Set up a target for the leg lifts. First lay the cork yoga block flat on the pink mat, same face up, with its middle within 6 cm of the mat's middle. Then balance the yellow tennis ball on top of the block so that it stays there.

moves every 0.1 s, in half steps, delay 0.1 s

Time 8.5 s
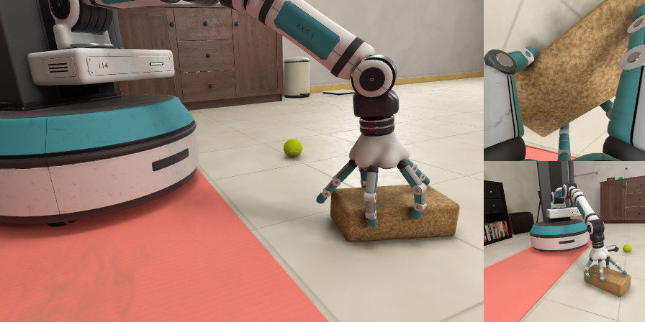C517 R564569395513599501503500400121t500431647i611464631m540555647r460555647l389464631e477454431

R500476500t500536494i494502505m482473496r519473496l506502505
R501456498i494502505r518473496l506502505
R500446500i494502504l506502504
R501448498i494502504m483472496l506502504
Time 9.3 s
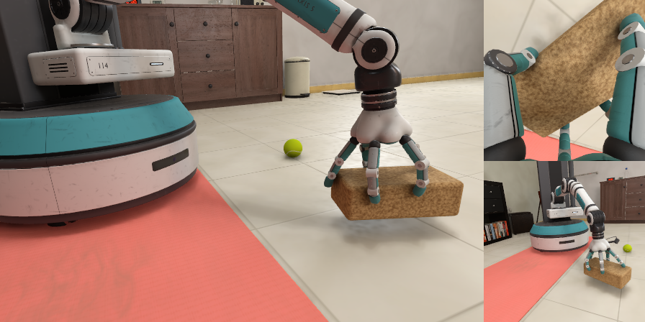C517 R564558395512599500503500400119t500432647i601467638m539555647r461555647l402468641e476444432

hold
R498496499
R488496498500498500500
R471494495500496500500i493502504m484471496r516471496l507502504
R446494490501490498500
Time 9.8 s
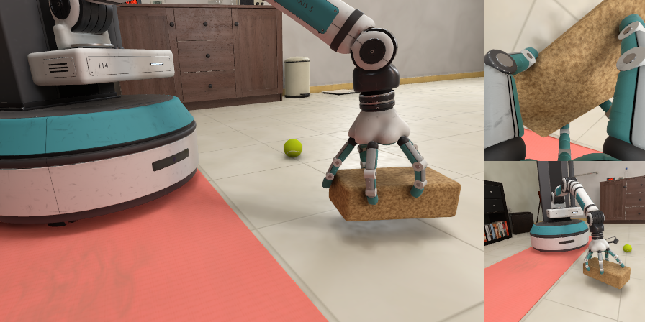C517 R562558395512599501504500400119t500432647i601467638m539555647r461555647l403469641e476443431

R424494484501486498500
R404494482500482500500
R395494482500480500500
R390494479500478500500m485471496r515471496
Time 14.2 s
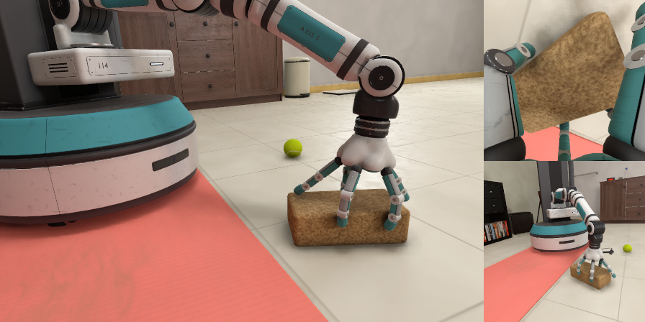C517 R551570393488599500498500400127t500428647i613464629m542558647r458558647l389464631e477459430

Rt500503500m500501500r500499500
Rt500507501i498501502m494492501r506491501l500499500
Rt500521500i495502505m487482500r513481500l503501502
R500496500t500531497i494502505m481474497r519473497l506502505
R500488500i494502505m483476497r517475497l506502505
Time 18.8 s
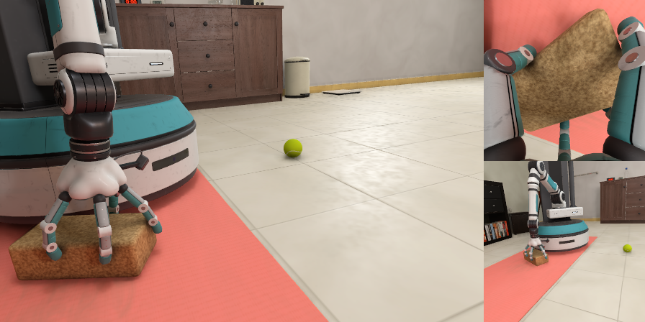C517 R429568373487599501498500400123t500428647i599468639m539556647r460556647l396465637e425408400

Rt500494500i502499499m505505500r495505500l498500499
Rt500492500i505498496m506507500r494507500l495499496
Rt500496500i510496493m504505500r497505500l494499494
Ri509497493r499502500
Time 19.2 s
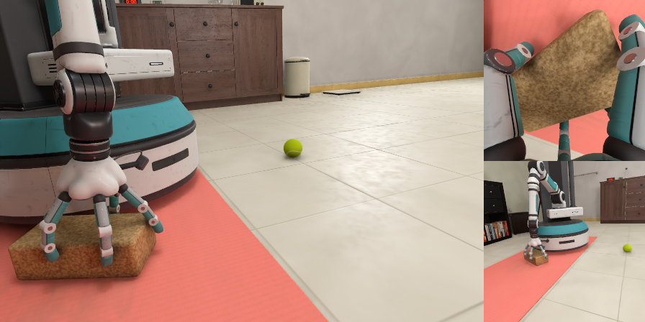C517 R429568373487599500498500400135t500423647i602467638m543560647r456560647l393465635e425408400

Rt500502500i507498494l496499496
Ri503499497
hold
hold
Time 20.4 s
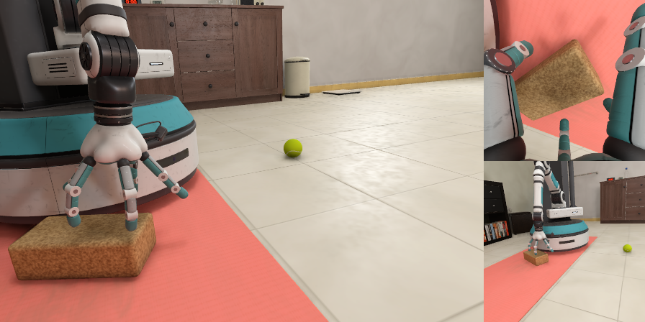C517 R441555380487599500500500400138t500423647i611464631m545562647r455562647l392465633e430398412

R595498559501480498500t500505500m498496500r502497500
R593502563501476498500t500508500m495494500r504494500
R587502569501472498500t500510500m494492500r506492500
R583502573501470498500t500508500m493491500r506491500
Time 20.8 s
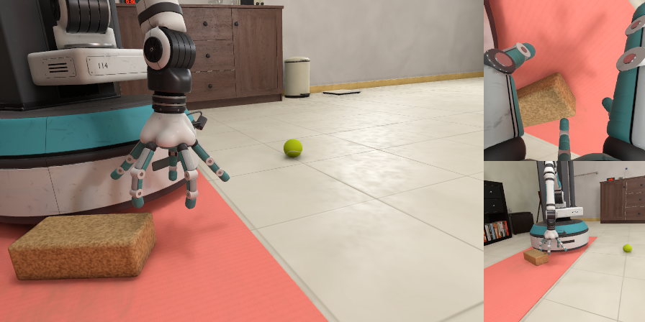C517 R461554393487599498514499401130t500428647i611464631m543559647r456560647l392465633e442398422

R577502579501470498500t500506500m493491500r506491500
R573502586501470498500t500504500m493491500r507491500
R566502591501470498500t500505500m497496500r506492500
R559502594501470498500t500506500m497496500r503497500
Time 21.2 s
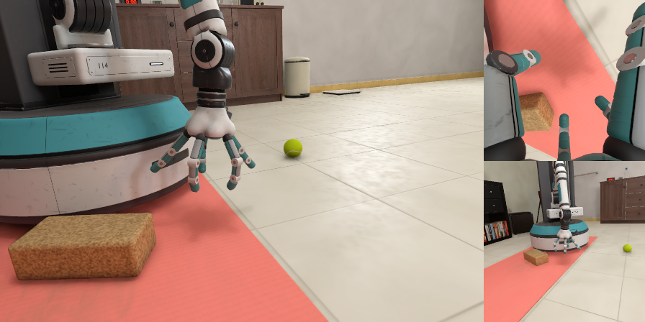C517 R478555410488599495535500406106t500437647i611464631m535548647r464549647l392465633e452398433

R553502597503470499500t500508500m498497500r502497500
R549502600503472499500t500501500m497495500r503496500
R545502602501472498500t500510499i499500501m492488498r509488498l498499498
R545502602501470498500t500502500i501499499m500499500r500499500l496499496
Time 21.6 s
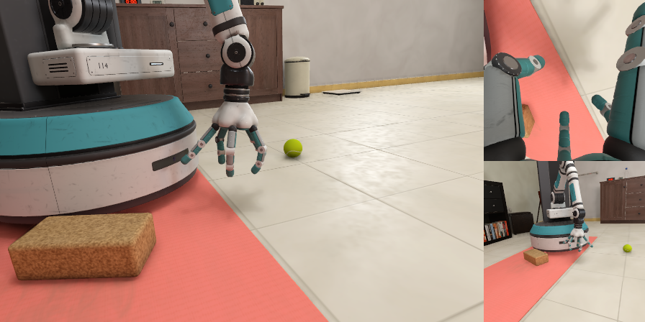C517 R490555430489599493555500416094t500444647i611464631m532544647r468544647l392465633e459399447

R546502600503470499500l498499498
R546502600504470498500t500498500
R546502600504470498500i501500499
R549502600504470498500
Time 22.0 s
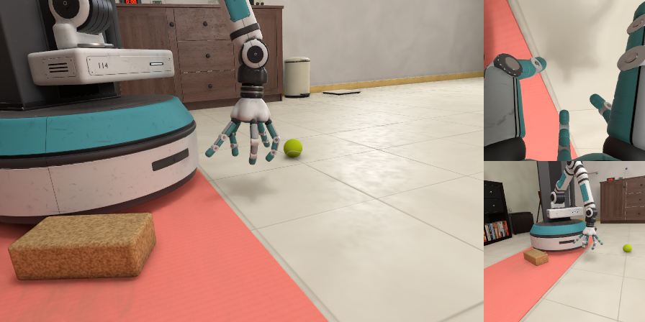C517 R500556452492599491572500430089t500446647i612463630m531542647r469542647l392465634e464401461

R549502600504470498500l496499496
R549502600504470498500i502500498
R549502600504472498500l497499498
R549504600505472499500
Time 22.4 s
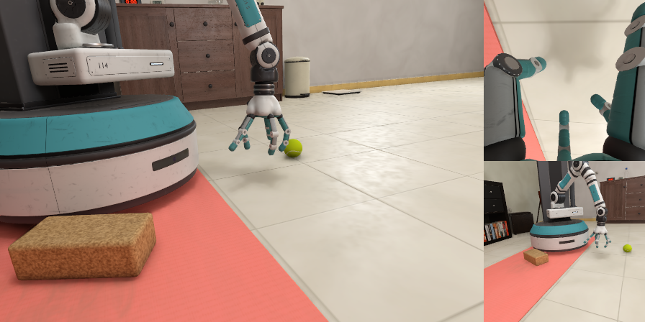C517 R511557473495600492586500448091t500446646i611464631m531543647r468543647l392465634e467404474

R550502598505470499500i503499497l496499496
R552502599506470497500
R551502601506470497500l497499497
R552504599505470499500
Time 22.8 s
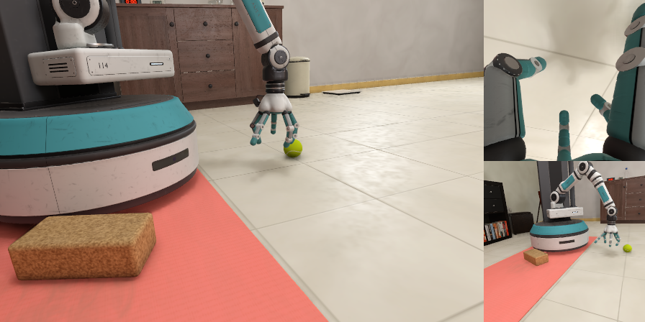C517 R522558495497600494595500468091t500446646i611464631m531543647r468543647l389464631e469410485

R550504598505470499500i502499498
R548502597505472499500
R545502590505474499500
R540502578505476499500i500500499
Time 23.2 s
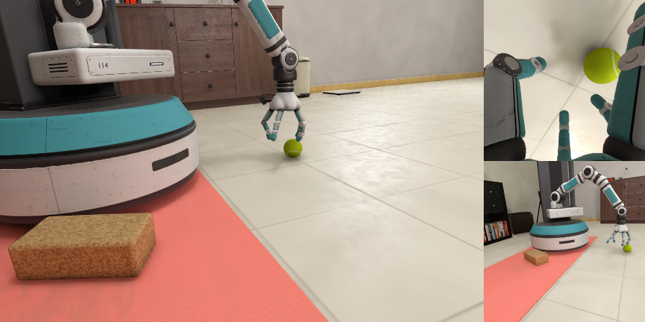C517 R533559516499600497599501489091t500446646i613463629m531543647r468543647l387463629e471419495

R530500556505482499500
R519498536504490498500
R509498517503496499500
Ri502499498
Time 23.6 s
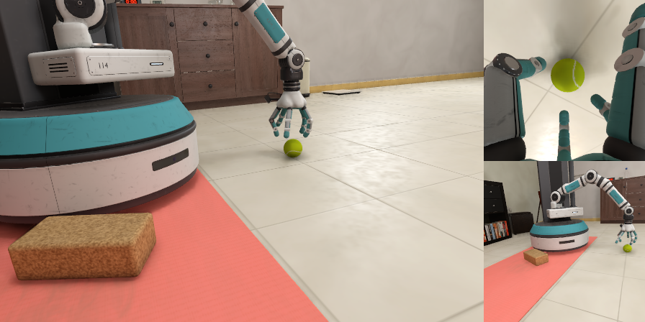C517 R539560529500600500600500503091t500446646i610464632m531543647r468543647l387463629e472426500

Ri502499498
R500498500
Ri504499496
R500504500
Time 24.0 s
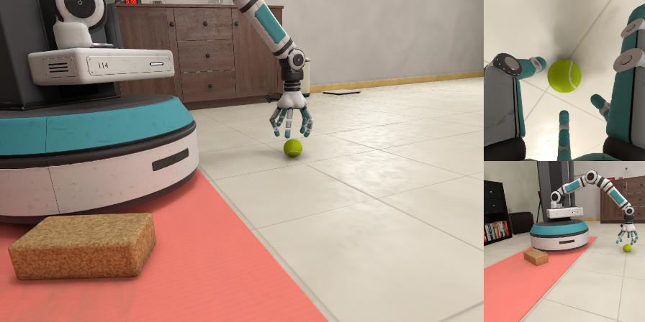C517 R540560530500600500600500503091t500446646i609464633m531543647r468543647l387463629e473426501

R500512500
R501522498i502499498
R501528498
R498532499
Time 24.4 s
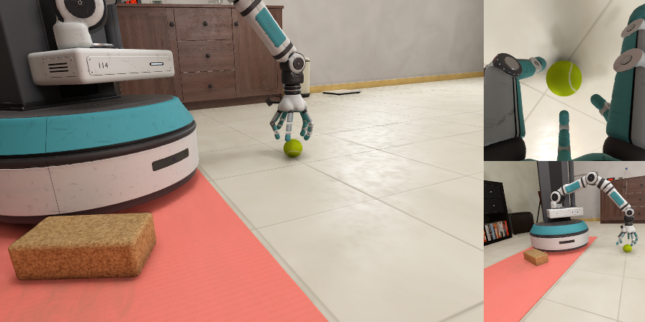C517 R540564530500600500600500503091t500446646i609465633m531543647r468543647l387463629e473428501

R500532500t500502500i504499496m499499500r502499500
R500532500t500501500m499500500r501500500
R501530498t500507499i503499497m496495499r504495499l502501502
R501524498t500501500i504499496m499499500r501499500l500500501
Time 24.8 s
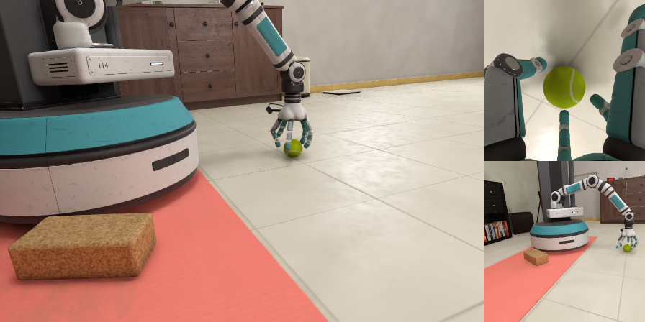C517 R540571530499600500600501503089t500448646i609465633m531543647r469543647l387463629e475434501

R500516500t500502500m499498500r502498500
R498508499i502499498r500499500
Rr500499500
Rl499500499
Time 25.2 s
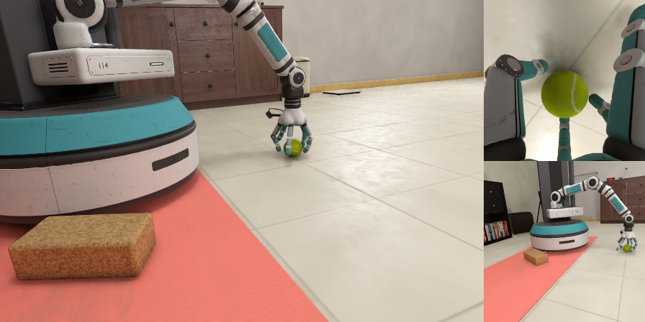C517 R540575529500600500600500503083t500450646i609465633m529540647r471540647l388464630e476437502

Ri504499496l498499498
Rt500501500m499499500r501499500
Rt500505500m497496500r503496500
Rt500508500m495493500r505493500
Rt500510500m494491500r507491500
Rt500511500m493491500r507491500
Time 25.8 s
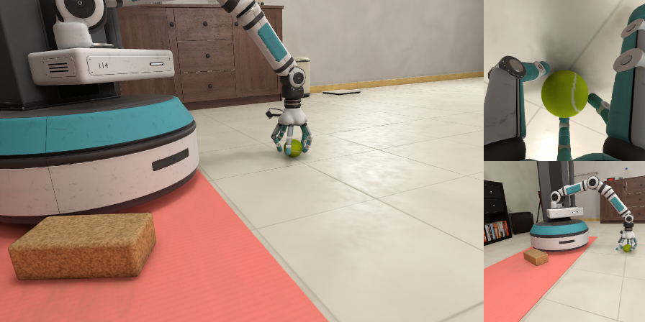C517 R540575529500600500600500503074t500455646i609465633m527537647r473537647l387463629e476437502

Rt500505500m497497500r503497500
Rt500502499i503499497m498498499r502498499l501501501
Rt500506497i500500499m496496497r503495497l504501504
R500496500t500508497i497501503m495494497r504494497l507502506
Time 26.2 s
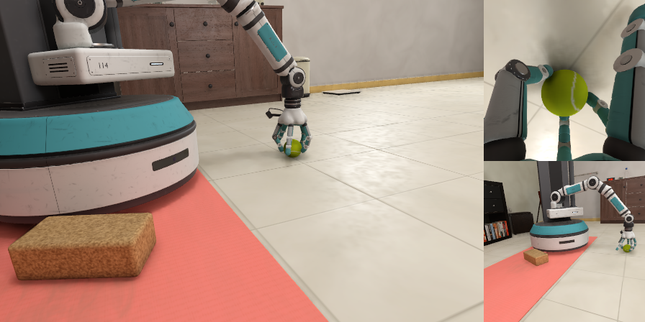C517 R540575529500600500600500503065t500460647i609465633m524533647r476533647l388464630e476437502

R500484500i495502504m496495498
R500470500t500509497i495502504m495493498r506494498l506502505
R500452500i496501503l506502505
R500440500t500508498i495501503r505494498l506502505
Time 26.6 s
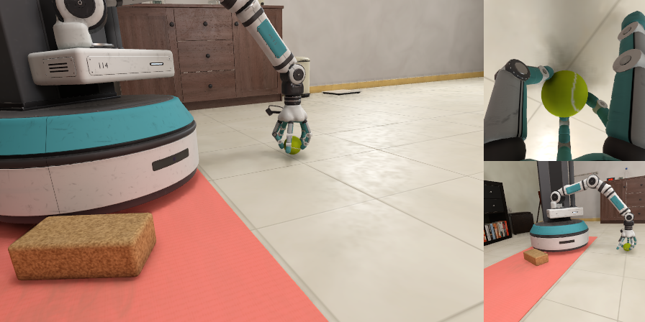C517 R540571529500600500600500503061t500462646i603467638m523531646r477531646l395466636e475435501

R500444500i497501502l506502504
R500460500i497501502l503501502
R500480500i496501502
R500492500i497501502l503501502
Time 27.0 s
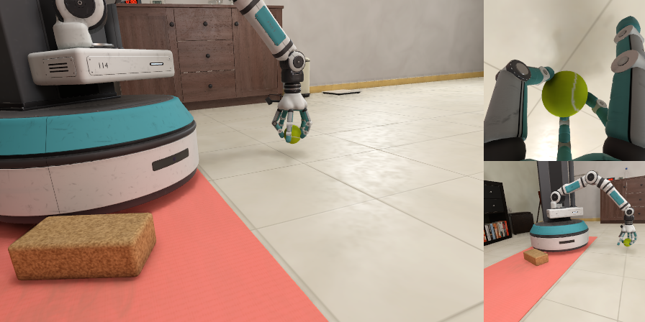C517 R540561529500600500600500503059t500463646i599468641m522530646r478531646l401468640e473427500

R500496500i497501502
Ri497501502
Ri498501501r503495499
Rt500507498m496494499r504494499
R496496495t500506498m497495499r503495499
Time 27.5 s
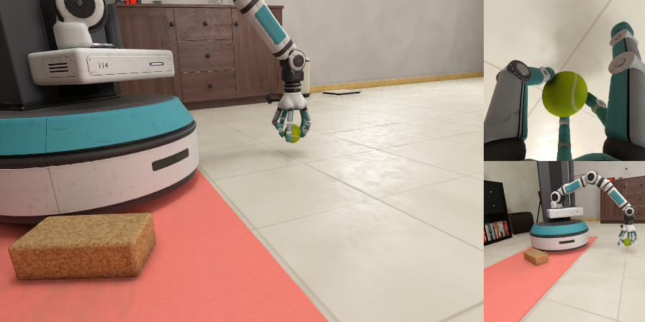C517 R540561529500600500600500503057t500464646i594469643m522530646r479530646l404468642e473427500

R491496483500504500500i499500500m497496499
R481494464500510500500t500505499r502497499
R467494444500516500500t500504499i498501501m498497499
R457492427500520500500i497501501
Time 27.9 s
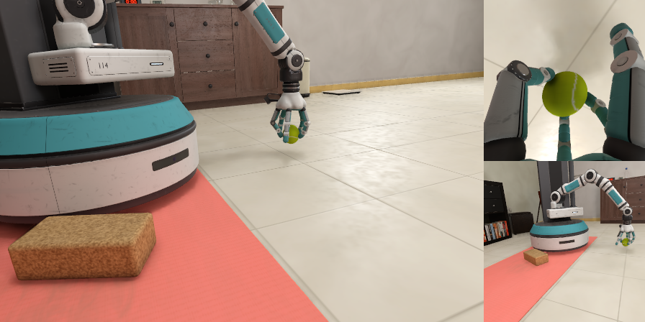C517 R537560524500600500600500498056t500464646i593470644m521529646r479529646l404468642e472424499

R451490412500524500500i498501501l499500499
R447490407498526499500t500505499r502496499
R445490406498528499500i501500499l500500499
R446490405500528500500l501501501
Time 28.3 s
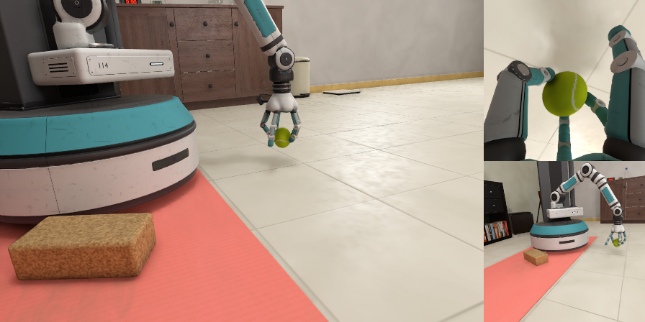C517 R527559506500600500598500480056t500464646i591471644m521529646r479529646l403469642e470414490

R446490405499526502500l503501501
R446490405499526502500i502499499
R446490405500526500500
R446488405500526500500l501500500
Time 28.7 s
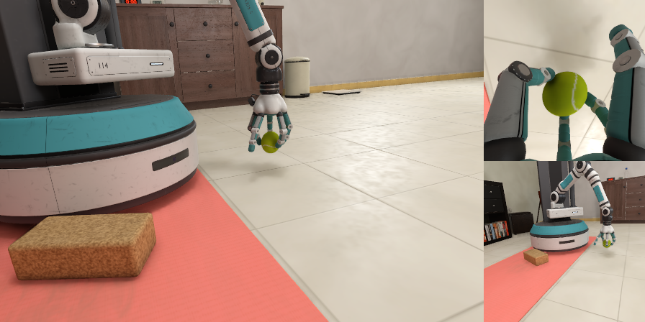C517 R515557485500600500592500461055t500465646i592470643m521529646r479529646l407470643e467406480

R448488406499526502500
R448490406499528502500
R448490406498528499500
R449488404498526499500
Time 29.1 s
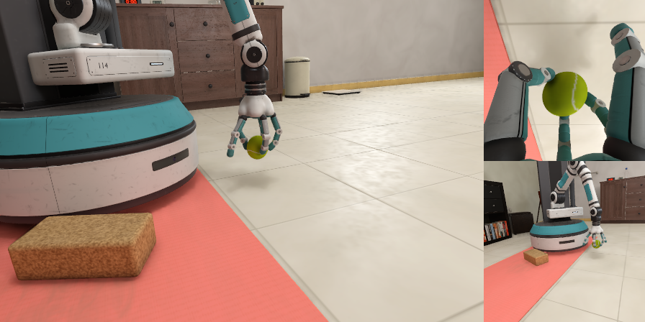C517 R505556468500600501584501446055t500465646i593470643m521529646r479529646l407470643e463400467

R449488404499526502500
R449488404499526502500
R449488404498526499500
R451488405498526499500
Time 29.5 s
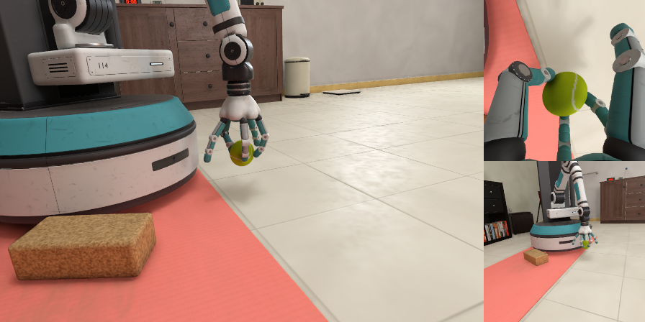C517 R493553445500600501570500429055t500465646i593470643m521529646r479529646l407470643e458396454

R452488403499528502500
R452488403499528502500
R449488404499526502500
R443488407498526499500
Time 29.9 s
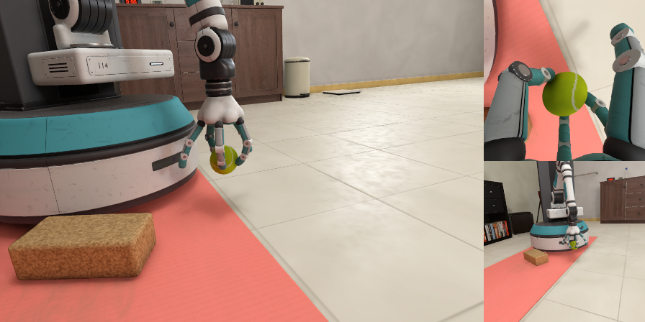C517 R482551424500600501554501416055t500465646i593470643m521529646r479529646l407470643e451393442

R438490411498526499500
R430494416499526502500
R426496421499528502500
R420498426499528502500
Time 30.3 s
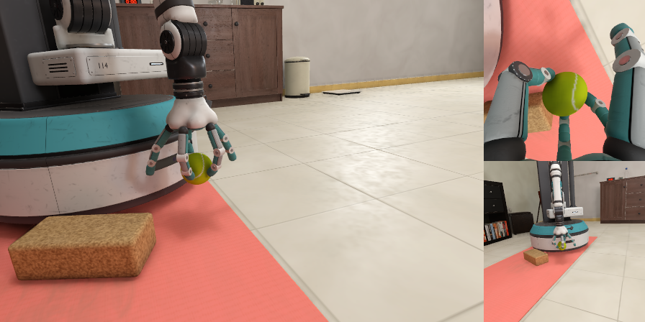C517 R469550405500600501537501407055t500465646i593470643m521529646r479529646l407470643e442392430

R417498432497526501500
R412500436497526501500
R410502439500526500500
R408504443500526500500
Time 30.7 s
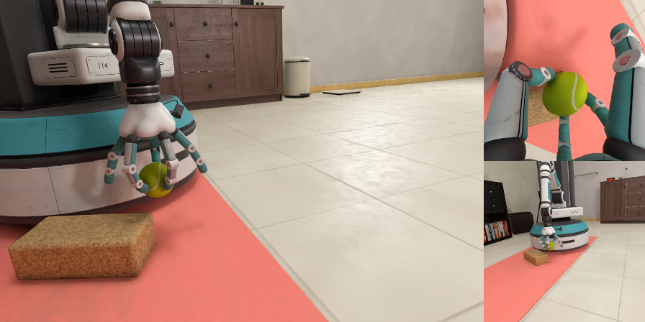C517 R450550391500600500518500402055t500465646i593470643m521529646r479529646l407470643e431391421

R407504445499526502500
R409504450499526502500
R416504457499524502500
R434504467499518502500
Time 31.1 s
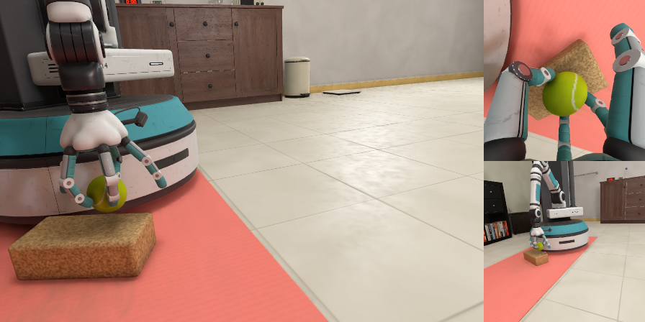C517 R431551380501600501499501400055t500465646i593470643m521529646r479529646l407470643e419392413

R456502477499512502500
R476500486
R490498494499502502500
hold
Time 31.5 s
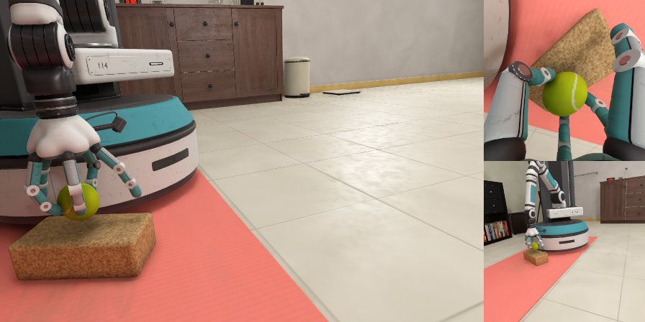C517 R423552376500600500491500400055t500465646i593470643m521529646r479529646l407470643e413393409

hold
hold
hold
hold
R502500501
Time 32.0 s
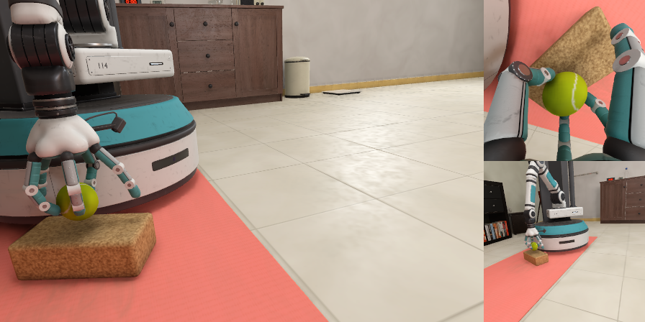C517 R422551375499600500491500400055t500465646i593470643m521529646r479529646l407470643e413393410

hold
hold
hold
R500508500
R500516500
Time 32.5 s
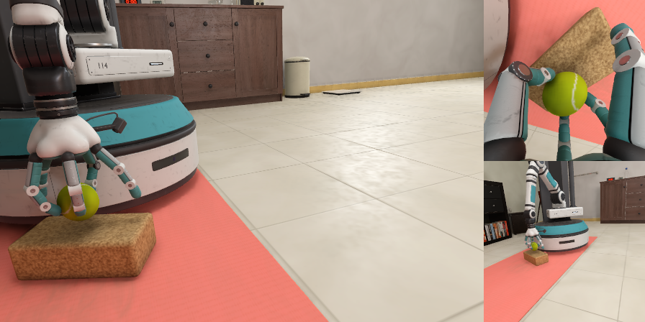C517 R423552375499600500491500400055t500465646i593470643m521529646r479529646l407470643e413393409

R499518502
R500514500t500503499r502498500
R500508500t500501500m500499500r501499500
Rt500499500m500501500r499500500
